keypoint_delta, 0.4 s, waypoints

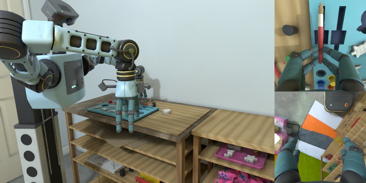R -38 240 644, 0 100 0, 13 0 99, 112, tips 19 -66 131, 19 66 131, -19 66 131, -19 -66 131. L 3 397 1418, 0 100 0, -61 0 -79, 8, tips 18 12 130, 19 -12 130, -19 -12 130, -19 12 130. Base. Camera 452, -1 22 98, 100 4 0

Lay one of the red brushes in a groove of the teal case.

R499499500500500500500500500i500500500m500500500r500500500 L500508498505500506495500494t500496499i500507497m500506498r500493498 B500500500
